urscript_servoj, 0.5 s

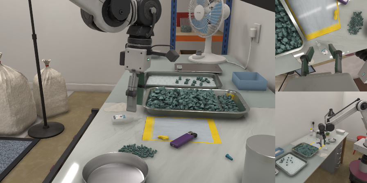R joints 32 37 123 0 95 -129, 612 -367 806, -8 5 -100, -99 -12 7, 55. Torso joints 145. Base. Camera -17 -646 1074, 87 37 -32, 39 -92 -1
servoj([0.5636, 0.6374, 2.1477, 0.0025, 1.6656, -2.2540])
rq_move(144)
set_torso([0.145])
set_base([0.000, 0.000, 0.0000])

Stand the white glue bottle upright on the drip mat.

servoj([0.5820, 0.6918, 2.1462, 0.1123, 1.8198, -2.5929])
